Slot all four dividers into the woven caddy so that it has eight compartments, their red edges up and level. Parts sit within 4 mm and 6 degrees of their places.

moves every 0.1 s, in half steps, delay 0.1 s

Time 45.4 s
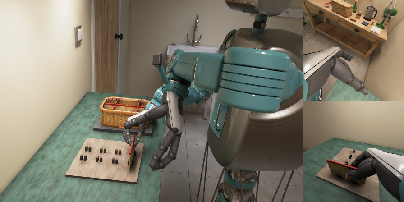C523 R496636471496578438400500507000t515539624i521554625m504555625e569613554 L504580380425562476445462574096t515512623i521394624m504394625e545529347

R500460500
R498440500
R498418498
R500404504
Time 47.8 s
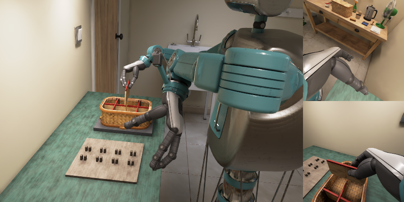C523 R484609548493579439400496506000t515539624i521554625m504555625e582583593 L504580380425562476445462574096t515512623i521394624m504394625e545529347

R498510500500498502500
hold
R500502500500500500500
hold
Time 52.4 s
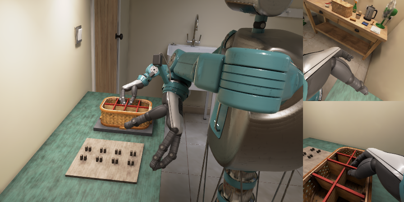C523 R484633548495579439400498506000t515540624i520554625m503554625e582593587 L504580380425562476445462574096t515512623i521394624m504394625e545529347

R500514500
R502512500
hold
hold
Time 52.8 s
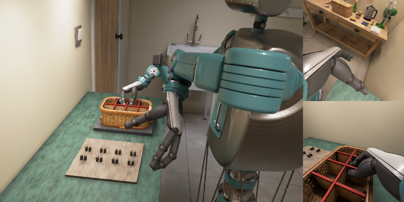C523 R484634548494579439400498507000t515540624i520554625m503554625e582593586 L504580380425562476445462574096t515512623i521394624m504394625e545529347

R500500500
hold
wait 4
R500498502t500509497i500494498m501497499
R500496502t500501500i500499500m500499500
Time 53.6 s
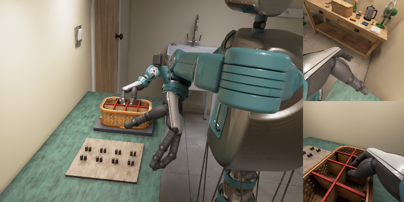C523 R484634548495579439400498506000t515539624i521554625m504554625e582593586 L504580380425562476445462574096t515512623i521394624m504394625e545529347

R500492500t500499500i500501500m500501500
R500486500t500499500i500501500m500502500
R500474500t500498499i500502499m500502499
R500464500t500502500i500499500m500499500
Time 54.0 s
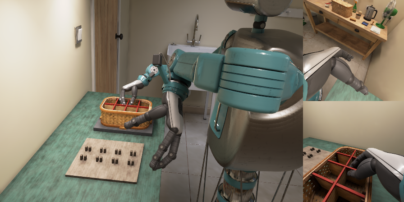C523 R484631548495579439400498507004t515537625i521556626m504556625e582592587 L504580380425562476445462574096t515512623i521394624m504394625e545529347

R500452502t500496500i500504500m500504500
R499442506t500491500i500510500m500510500
R500432516t500485500i500515500m500514500
R503428525t500482500i500518500m500515500
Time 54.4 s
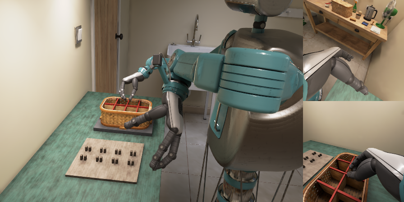C523 R484619550495579439400498507021t515529625i521565626m504565625e582587591 L504580380425562476445462574096t515512623i521394624m504394625e545529347

R504430531t500484500i500515500m500515500
R504438533
R502450531
R501462524m501502500
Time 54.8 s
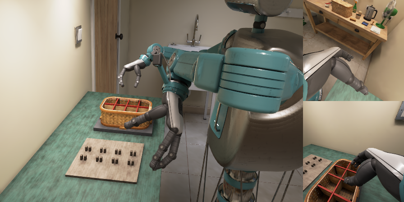C523 R485605556495579439400498507051t515514625i521580626m503580625e582580595 L504580380425562476445462574096t515512623i521394624m504394625e545529347

R500476516
R501486508
R501492504
hold
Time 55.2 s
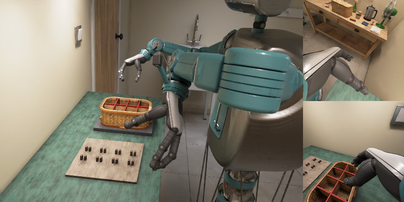C523 R485602559495579439400499507052t515513625i521580626m504580625e582578596 L504580380425562476445462574096t515512623i521394624m504394625e545529347

hold
hold
hold
hold
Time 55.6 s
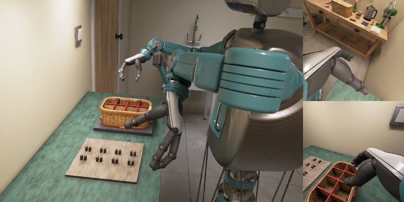C523 R485602559495579439400498506052t515513625i521580626m504580625e582578596 L504580380425562476445462574096t515512623i521394624m504394625e545529347

hold
hold
hold
hold
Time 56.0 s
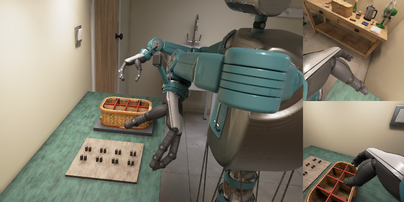C523 R485602559495579439400498506052t515513625i521580626m504580625e582578596 L504580380425562476445462574096t515512623i521394624m504394625e545529347

done
